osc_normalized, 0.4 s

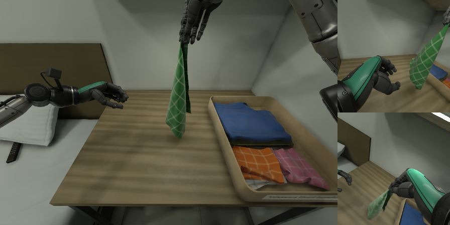R 583 -45 1199, 4 27 -96, 98 16 8, 0, tips 12 46 125, 22 49 125, 2 50 127, -12 47 122, -27 49 109. L 550 172 999, -3 -81 -59, -97 16 -17, 31, tips 15 -24 124, 21 -70 125, 4 -70 125, -13 -70 122, -27 -72 109. Base. Head 0 32. Camera 155 0 1283, 76 0 -65, 0 -100 0

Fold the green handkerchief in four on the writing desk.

[0.000, 0.000, 0.000, 0.000, 0.000, 0.000, 1.00, 0.000, 0.000, 0.000, 0.000, 0.000, 0.000, 0.000, 0.000, 0.000, 0.000, 0.000, 0.000, 0.000, 0.000, 0.000, -0.026, 0.000, -0.033, -0.340, 0.137, 0.226, 0.36, 0.000, 0.000, 0.000, 0.000, 0.000, 0.000, 0.000, 0.000, 0.000, 0.000, 0.000, 0.000, 0.000, 0.000, 0.000, 0.000, 0.000, 0.000, 0.000, 0.000]
